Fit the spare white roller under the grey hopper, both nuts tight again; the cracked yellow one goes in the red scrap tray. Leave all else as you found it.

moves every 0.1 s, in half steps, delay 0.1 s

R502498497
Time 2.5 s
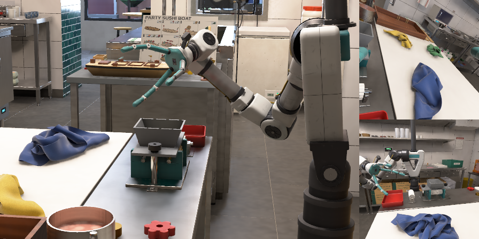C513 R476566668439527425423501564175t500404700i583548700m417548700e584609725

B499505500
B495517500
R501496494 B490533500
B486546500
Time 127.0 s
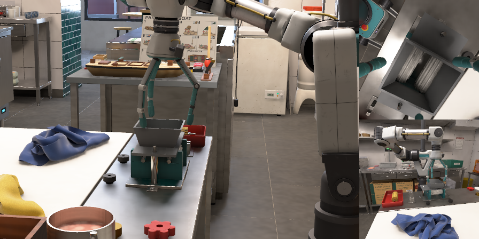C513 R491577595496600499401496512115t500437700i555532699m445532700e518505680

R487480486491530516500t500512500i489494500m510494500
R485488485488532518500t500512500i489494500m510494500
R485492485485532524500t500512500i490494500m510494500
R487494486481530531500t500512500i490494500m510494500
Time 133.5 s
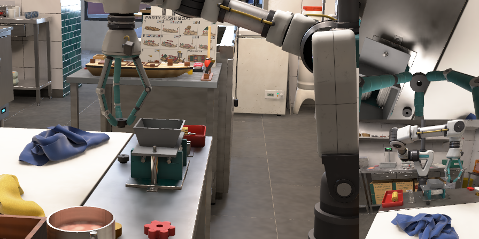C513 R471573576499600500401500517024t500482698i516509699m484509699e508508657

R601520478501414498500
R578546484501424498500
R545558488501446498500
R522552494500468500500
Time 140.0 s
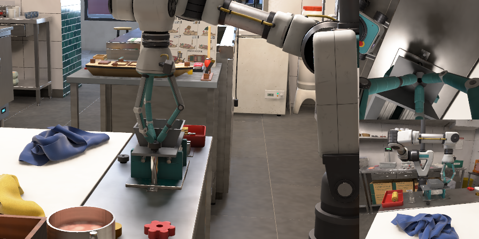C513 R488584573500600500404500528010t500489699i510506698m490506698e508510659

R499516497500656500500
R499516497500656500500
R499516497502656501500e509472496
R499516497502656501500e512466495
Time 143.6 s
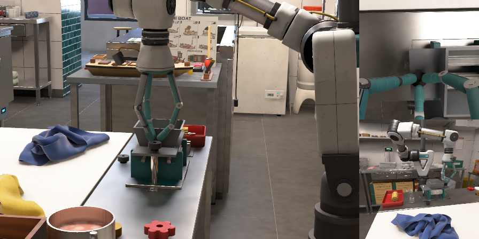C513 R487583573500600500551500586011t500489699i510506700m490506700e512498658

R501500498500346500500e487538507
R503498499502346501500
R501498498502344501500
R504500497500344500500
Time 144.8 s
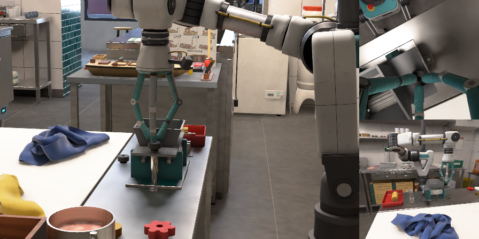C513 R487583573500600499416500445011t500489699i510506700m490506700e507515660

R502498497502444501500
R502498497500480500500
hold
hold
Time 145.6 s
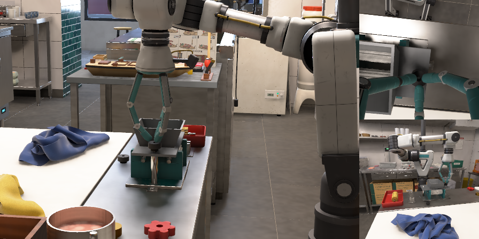C513 R487583573500600500450500414011t500489699i510506700m490506700e506517660

R503518499502508501500
R503518499503550499500t500500501e500500500
R501518498501598498500e502492501
R501518498501634498500t500499501m500499501e503486502
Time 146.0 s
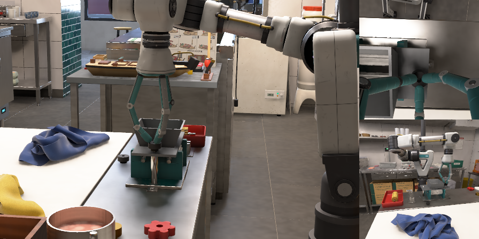C513 R487584573499600500438499421010t500490699i510506699m490507699e506518660

R501518498500650500500e503488502
R501518498501656498500e503488502
R501518498500656500500t500498501i499499501e505482503
R501518498500656500500
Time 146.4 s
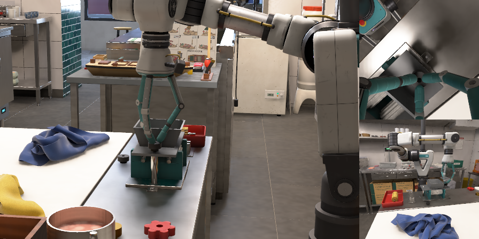C513 R487584573500600500400500494010t500489699i510506699m490506699e507514660

R502518497500656500500
R502518497500656500500t500498502
R502518497500656500500i499500502m500499502e507476499
R502518497500656500500
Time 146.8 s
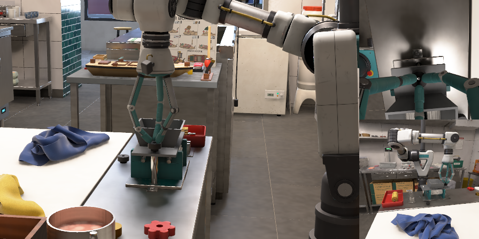C513 R488584573499600500433500574010t500489699i510506699m490506699e508509659

R501518498500658500500
R499518497498658499500m500498501
R499518497498656499500t500497501e509474496
R500518496501656498500e510470494
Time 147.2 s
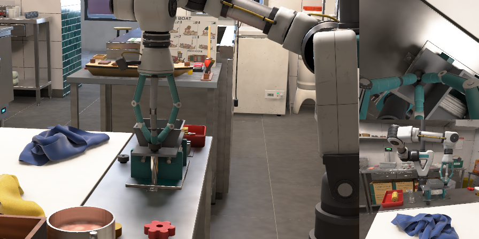C513 R488584573499600500516500599010t500489700i510506700m490506700e510504659

R500518496501656498500e511468492
R500518496500658500500i499500500e514464492
R499518497500656500500t500497500i499500500
R499518497500656500500m500498500
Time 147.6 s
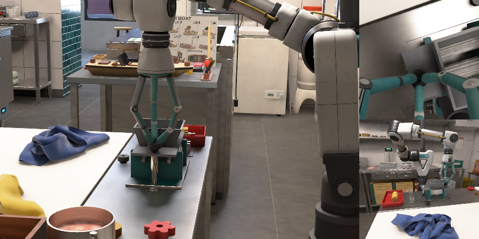C513 R488584573500600500587500549010t500489700i510505700m490506700e512497657

R499518497500656500500i499500500
R498518499500658500500e517462482
R498516499500658500500i499501501m499499501e521456479
R498516499501656498500t500498501e523454476
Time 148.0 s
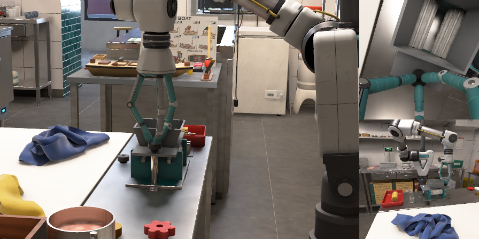C513 R488584573500600499593500463010t500488699i510505699m491505699e515490655

R498516499501656498500i499502501
R500516500501656498500
R500516500502648501500
R502516501502608501500
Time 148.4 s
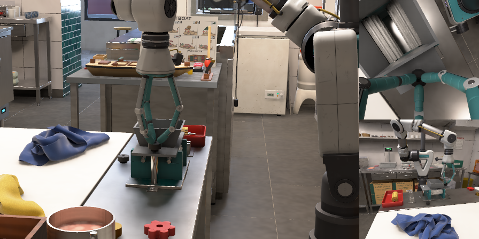C513 R488584573500600499529499404010t500488699i510505699m491506699e520482650

R502514501i499503501m498499501
R502504501t500499501
R502494501501498498500i499503501
R502492501501452498500
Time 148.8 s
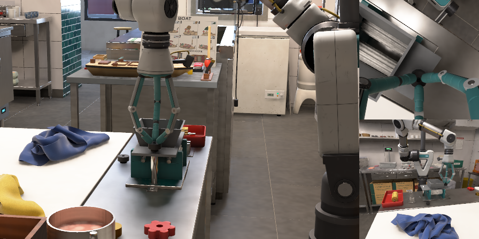C513 R487584573499600500494500400010t500489700i510505699m490506699e523477647

R501492498500404500500t500499501
R501494498500366500500t500501500i500499500m501501500
R501496498500350500500t500501499
R501498498500346500500t500501499i501498499m501501499
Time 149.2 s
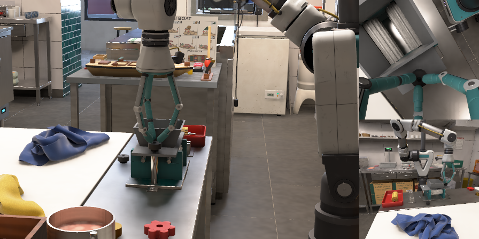C513 R487583573500600500546500411012t500488700i509507700m489505700e520481651

R502498497500346500500e474550522
R502500497500346500500
R502500497502346501500
R501500498502346501500
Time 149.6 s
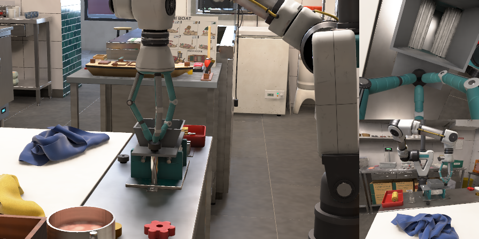C513 R488583573500600500598500480011t500488700i510505699m490506699e516490655

R501500498502346501500
R501498498500344500500e482546513
R502498497500344500500
R502498497500344500500
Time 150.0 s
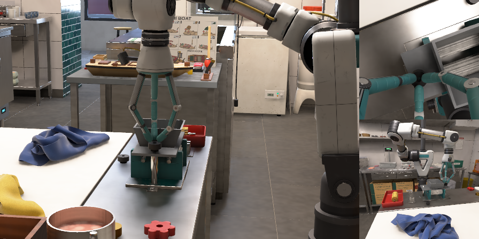C513 R487583573500600500577500564011t500488700i510505699m490506699e512498658

R502500497500346500500e487538511
R501500498500346500500
R501500498500346500500
R501500498500346500500
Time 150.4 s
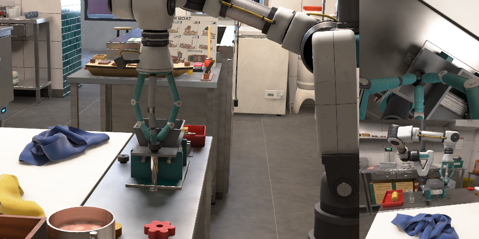C513 R487583573500600500498500600011t500488700i510505699m490506699e510504659

R502498497500346500500
R502498497500344500500e493528505
R502498497500344500500
R501498498500344500500
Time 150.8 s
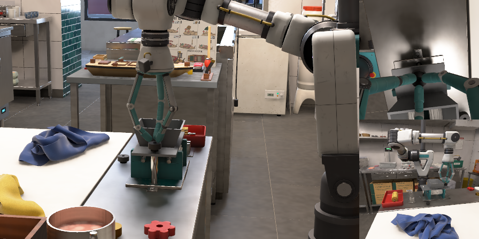C513 R487583573500600500421500561011t500488700i510505699m490506699e508510660

R501500498500346500500
R501500498502346501500
R502500497502346501500
R504498497502344501500e496520500
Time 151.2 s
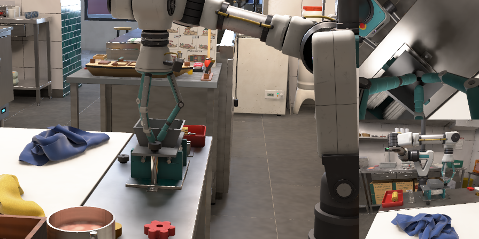C513 R487583573500600500403500476011t500488700i510505699m490506699e507515660

R502498497500352500500
R501498498500394500500
hold
hold
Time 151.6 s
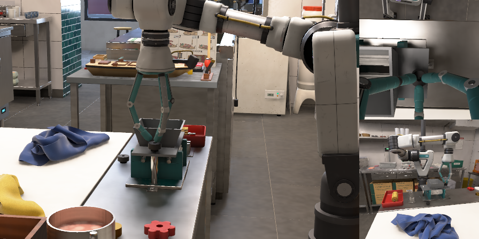C513 R487583573500600500446500416011t500488700i510505699m490506699e506518660

hold
hold
R504508497
R504518497
R504522497
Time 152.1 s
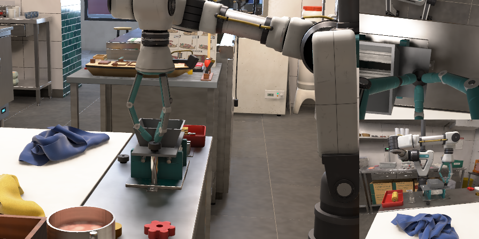C513 R487583573500600500450500414011t500488700i510505699m490506699e506518660

R502518497500508500500
R502518497500548500500i500500501
R500518496500596500500
R501518498500634500500m500499501
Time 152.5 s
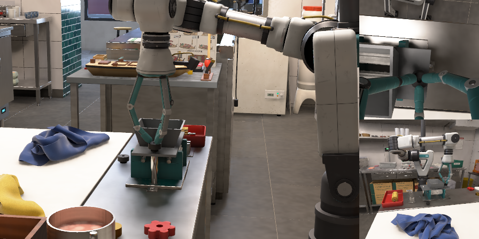C513 R488584573500600500444499417011t500489699i510506699m490506699e506519660

R501518498501650498500e503486502
R501518498501656498500t500500501m501499501
R501516498500658500500
R501516498500658500500
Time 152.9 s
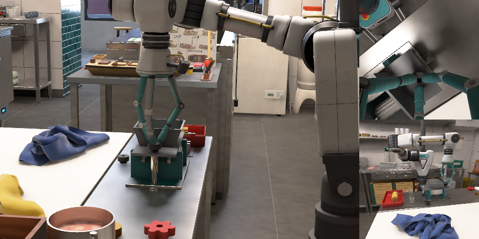C513 R488584573500600500402500482011t500489699i510506699m490506699e507515659

R501518498500656500500t500499501m500499501
R501518498500656500500i499500501e506478501
R501518498500656500500
R501518498500656500500i499500502m500499502
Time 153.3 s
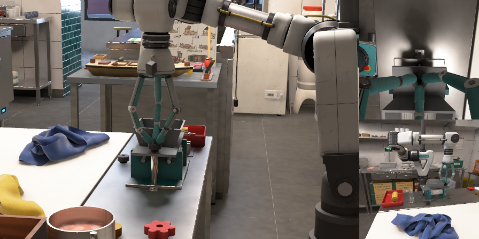C513 R488584573500600500425500566010t500489699i510506699m490506699e507512659

R501518498500656500500m500498502
R501518498501656498500t500499501
R501518498501656498500e508474498
R502518497500658500500i499501501m500499501e509472496
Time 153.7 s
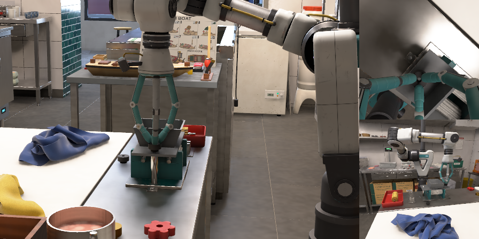C513 R488584573499600500504500600010t500488700i510505700m490506700e509506659

R501518498500658500500e512466495
R501518498500656500500
R501518498500656500500
R501518498500656500500i498502500
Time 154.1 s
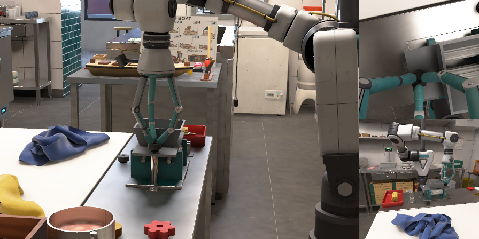C513 R488584573500600500581500559010t500488700i510505700m491506700e511500658

R501518498500656500500
R501518498500656500500m499499500e517460486
R501518498501656498500
R501518498501658498500
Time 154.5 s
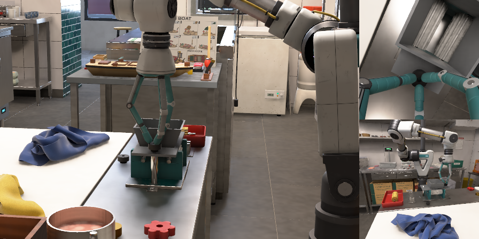C513 R488584573499600500596501474010t500488700i510505700m491506700e514493656

R501516498499658497500i498503501
R501516498500656500500
R501516498500648500500
R501516498500606500500
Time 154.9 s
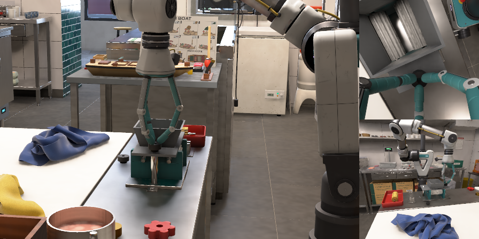C513 R488584573500600500539500408010t500489700i510505699m490506699e518485652

R501514498500560500500
R501504498
R501494498500498500500t500499500
R501492498500452500500t500499500m499500501
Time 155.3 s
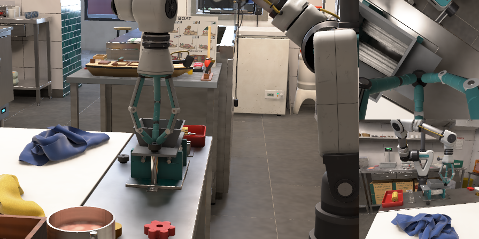C513 R488584573500600500494500400010t500489700i510505700m490505700e520481650

R502492497500402500500m500501500e486528522
R504494497500366500500t500501500i501499500e478542527
R503496499500350500500i501498499
R501498498500346500500i501498499
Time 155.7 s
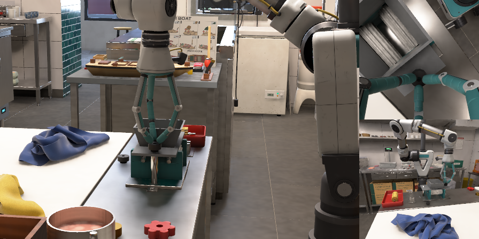C513 R487583573500600500536500407011t500488700i509508700m490506700e518484653

R501500498500346500500
R502500497502346501500
R502498497502346501500e481544514
R502498497502344501500
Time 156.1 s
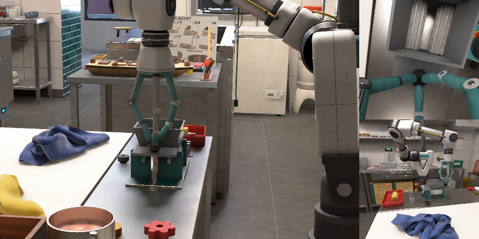C513 R488583573500600500595500469010t500489700i509506699m490506700e514493657

R502498497500344500500
R502500497500346500500
R501500498500346500500e486540508
R501500498502346501500
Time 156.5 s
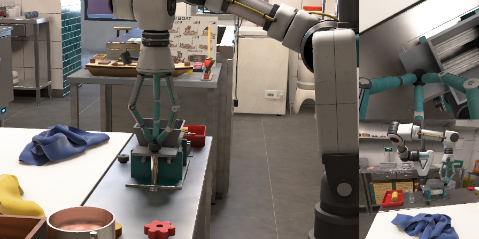C513 R488583573500600500583500555010t500489700i510506699m490506700e511501658

R501498498502344501500
R502498497500344500500
R502500497500346500500e490534506
R501500498500346500500
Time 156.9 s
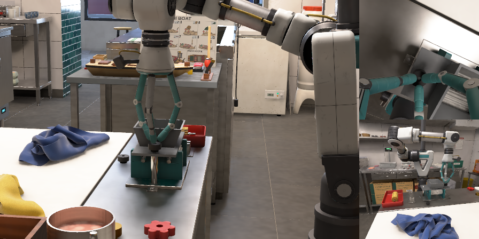C513 R488583573500600500509500600010t500489700i510506699m490506700e509507659

R501498498500346500500
R501498498500344500500
R502498497500344500500e494528503
R502500497502344501500
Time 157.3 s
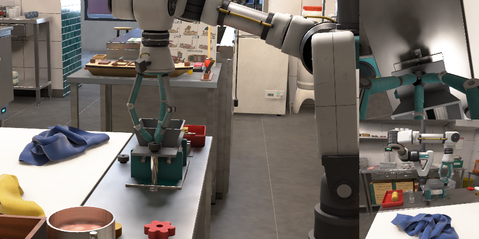C513 R488583573500600500428500569010t500489700i510506699m490506700e507512660

R502500497502346501500
R504500497502346501500
R501500498500346500500
R501498498500346500500
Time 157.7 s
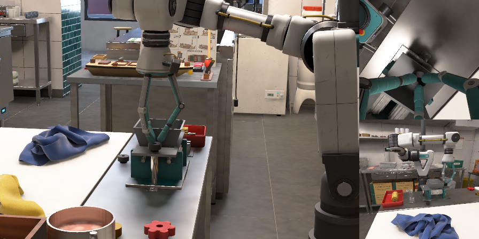C513 R488583573500600500401500487010t500489700i510506699m490506700e506516660

R501498498500354500500
R501498498502394501500
hold
hold
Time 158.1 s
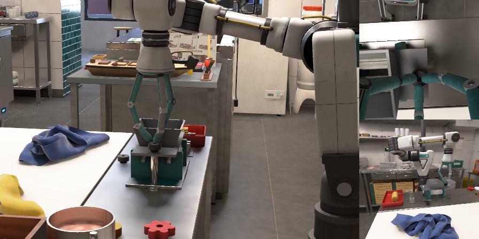C513 R487583573500600499442499418010t500489700i510506699m490506700e506520660

hold
hold
R502498497500500500500
R502504497
R502514497
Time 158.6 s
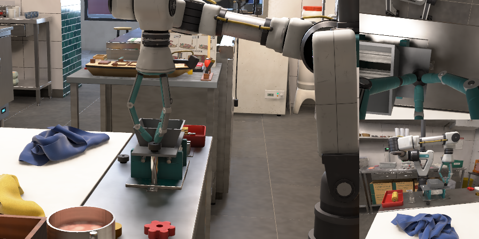C513 R487583573499600500450500413010t500489700i510506699m490506700e506520660

R501522498
R501520498
R501518498501526498500e500504504
R501518498501574498500e501496503
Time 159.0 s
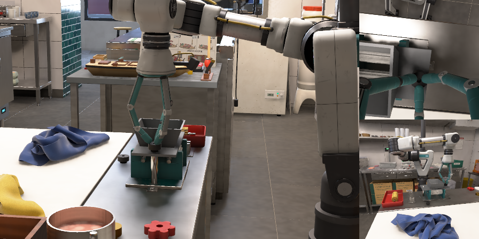C513 R488584573499600500450499414010t500489699i510506699m490506699e505521660

R501518498501618498500e503490504
R502518497500644500500t500499501m500499501
R502518497500654500500
R501518498500656500500t500498501i501499501
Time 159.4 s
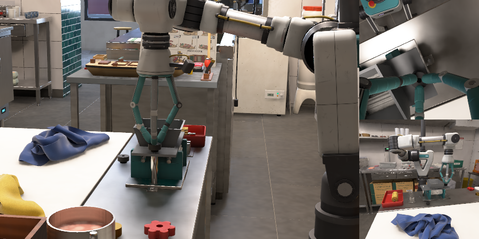C513 R488584573499600500408499461010t500490699i510506699m490506699e506518659

R501518498500656500500
R501518498500656500500m500498501
R502518497500656500500e505482503
R502518497498656499500e505482503
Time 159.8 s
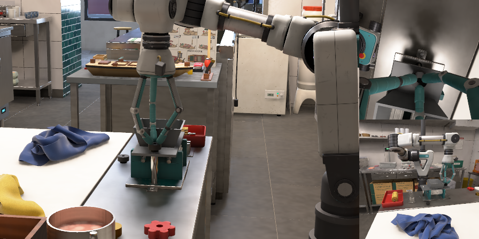C513 R488584573499600500412499547010t500489699i510506699m490506699e507515659

R502518497500656500500t500498501e507478504
R502518497500656500500t500497501e505484503
R502518497500656500500e506480501
R502518497500656500500i500499502e508478502
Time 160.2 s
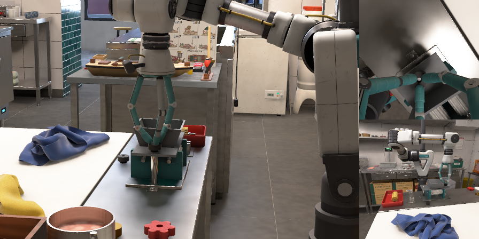C513 R488585573499600500482500598010t500489699i510506699m490506699e508510659

R502516497498656499500t500497502m499498502e508476502
R500516496500656500500e508474498
R500518496500656500500e507478499
R500518496500656500500i500501501m499498501e507478495
